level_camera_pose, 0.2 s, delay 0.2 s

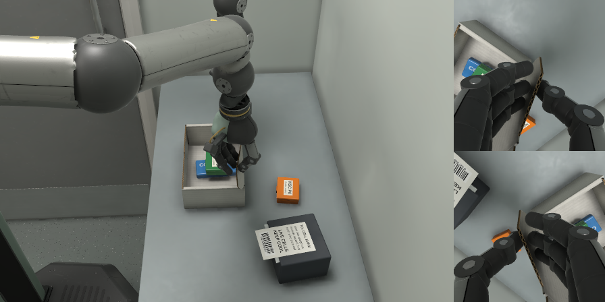R 9 741 712, 2 100 1, -86 1 50, 2, tips 0 -14 146, 23 5 146, 0 6 146, -23 12 147. L 0 744 999, 0 100 -1, 83 0 56, 2, tips 0 14 146, 23 -5 146, 0 -6 146, -23 -10 148. Base. Camera 932, -1 70 71, 100 2 0
R502685428502600501414501550002t500500500i500500500m500500500r500500500 L500686500500600499583500556002t500500500i500500500m500500500r500500500 B500500500

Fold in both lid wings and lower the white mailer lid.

R497686427507600502463501593000t500513495i500498498m500498498r500491497 L495686488505600500532499595000t500484493i500502498m500506497r500509496
